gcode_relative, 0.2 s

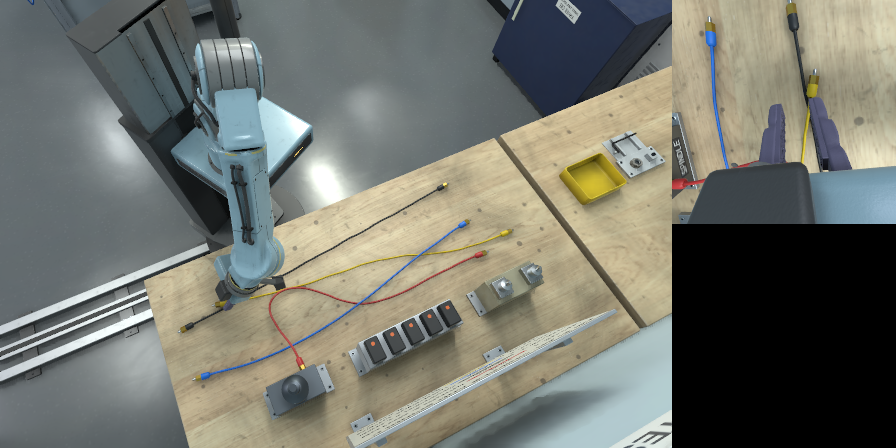R 375 -356 92, -23 -49 -84, -90 43 -1, 22. Camera 688 -394 975, -24 35 -91, 82 58 1

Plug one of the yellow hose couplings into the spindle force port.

G91 G1 X-15.5 Y-1.3 Z-13.0 A0.1 B0.0 C-8.5 S22.5
